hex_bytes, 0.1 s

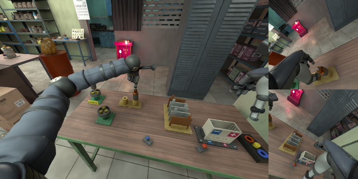R 330 203 217, 0 100 0, 34 0 94, 96, tips 15 -12 123, 21 106 124, 4 106 125, -13 107 122, -28 104 102. L 9 359 537, -1 100 0, -2 0 -100, 19, tips 15 -23 124, 15 -71 126, 6 -44 74, -10 -40 66, -22 -39 59. Camera 541, 0 59 81, 100 0 0

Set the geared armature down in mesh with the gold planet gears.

8008008008008008000008008008008008008008008008008008008008008008008017FC80D800800800CB9800800800800800800800800800800800800800800800
